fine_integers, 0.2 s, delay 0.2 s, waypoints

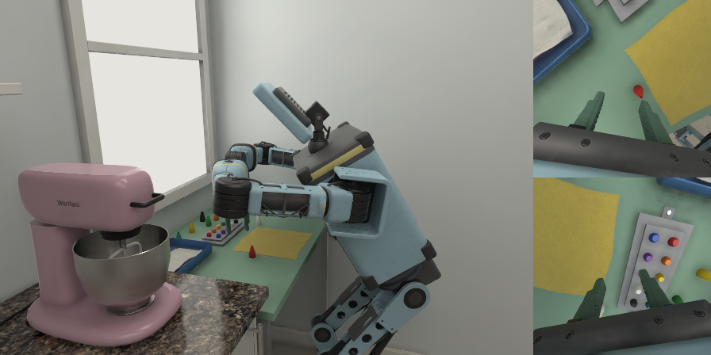R 432 -180 112, 2 0 -100, 100 9 2, 53. L 413 14 112, -2 -2 -100, -93 -38 2, 54. Base. Camera 292 1292 609, 1 -97 -24, -100 0 -3
43188,-18011,11189,21076,23058,239,5274,41296,1355,11250,25874,-17412,-53,5420,0,0,0

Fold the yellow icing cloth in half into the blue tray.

42186,-19609,10465,20594,23674,-14,5574,39316,-1101,10560,23696,-20646,-101,5420,-63,-7,4
